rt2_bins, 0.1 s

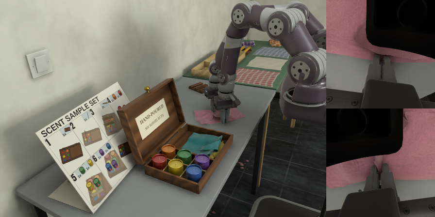R 463 -53 13, 0 1 -100, 70 71 1, 8. L 381 37 13, 1 -1 -100, -76 -65 0, 6. Base. Camera 21 1119 650, 49 -75 -45, -85 -52 -6

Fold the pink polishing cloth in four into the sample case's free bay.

0 128 128 128 128 128 128 233 128 128 128 128 128 128 252 128 128 128
